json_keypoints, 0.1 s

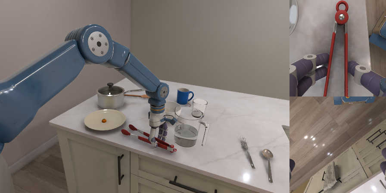R 547 -225 1242, 0 0 -100, 0 100 0, 126, tips 0 -75 146, 12 74 147, -12 74 147. L 622 374 939, 3 -9 -100, -90 -43 1, 25, tips 0 21 145, 12 -20 146, -12 -22 146. Camera 241 -145 1429, 47 79 -40, 87 -50 3
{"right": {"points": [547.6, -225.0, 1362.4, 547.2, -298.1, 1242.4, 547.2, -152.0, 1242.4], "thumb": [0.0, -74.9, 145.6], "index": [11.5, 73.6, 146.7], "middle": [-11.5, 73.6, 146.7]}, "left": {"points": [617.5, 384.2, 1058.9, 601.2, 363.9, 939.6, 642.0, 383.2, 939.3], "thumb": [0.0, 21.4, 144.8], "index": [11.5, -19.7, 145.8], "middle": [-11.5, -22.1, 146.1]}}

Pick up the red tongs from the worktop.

{"right": {"points": [547.1, -225.0, 1362.5, 546.9, -298.1, 1242.5, 546.9, -152.0, 1242.5]}, "left": {"points": [615.4, 389.3, 1080.0, 606.5, 370.6, 960.8, 634.0, 383.8, 960.6], "thumb": [0.0, 16.8, 143.6], "index": [11.5, -16.6, 144.8], "middle": [-11.5, -17.4, 144.7]}}
